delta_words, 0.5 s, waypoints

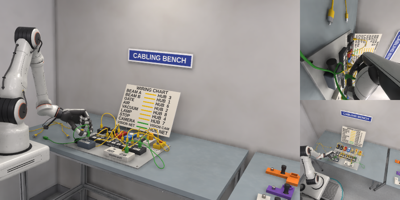R -315 585 1595, 75 52 -41, 49 -2 87, 2, tips 24 49 154, 26 81 157, 9 64 89, -14 62 79, -31 59 72. Base. Camera 671, 1 22 97, 100 -6 0

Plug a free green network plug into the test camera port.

R down 14 away 1 tipaway 1 ccw 1 tipright 2 close 2t503514494i503486491m500500500r500500500l501500500 B500500500
